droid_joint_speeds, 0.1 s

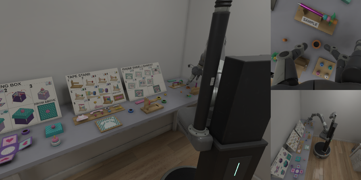R joints 24 44 -2 76 13 64 -13, 738 -206 75, 30 28 -91, 69 -72 1, 54, tips 0 -40 176, 30 125 157, 0 38 178, -30 125 157. Torso joints 656. Base. Camera -571 516 583, 91 -12 -39, -13 -99 -1

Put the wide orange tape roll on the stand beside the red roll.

[0.04, 0.01, 0.02, 0.02, 0.04, -0.06, -0.06, 0.64, 0.000, 0.000, 0.000, 0.000, 0.000, 0.000, 0.000, 0.000, 0.000, 0.000, 0.000, 0.000, 0.000, 0.000, 0.000, 0.00]
